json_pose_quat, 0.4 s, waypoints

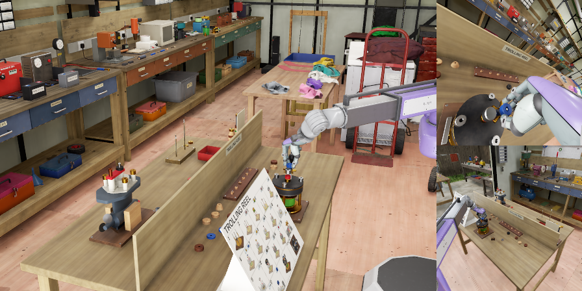R 615 473 189, 0 0 -100, 79 -61 0, 19, tips 12 30 122, 25 63 123, 6 64 123, -8 28 65, -18 31 57. Base. Camera 278 2130 907, 33 -87 -36, -93 -36 0
{"arm": {"position": [0.615, 0.473, 0.189], "rotation": [0.003, 0.898, 0.440, 0.000], "gripper": 0.019, "thumb": [0.012, 0.030, 0.122], "index": [0.025, 0.063, 0.123], "middle": [0.006, 0.064, 0.123], "ring": [-0.008, 0.028, 0.065], "little": [-0.018, 0.031, 0.057]}, "base": [0.000, 0.000, 0.000]}

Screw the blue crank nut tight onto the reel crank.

{"arm": {"position": [0.615, 0.472, 0.189], "rotation": [0.002, 0.619, 0.786, 0.000], "gripper": 0.003, "thumb": [0.015, 0.037, 0.120], "index": [0.023, 0.059, 0.122], "middle": [0.006, 0.061, 0.121], "ring": [-0.009, 0.031, 0.076], "little": [-0.018, 0.032, 0.070]}}
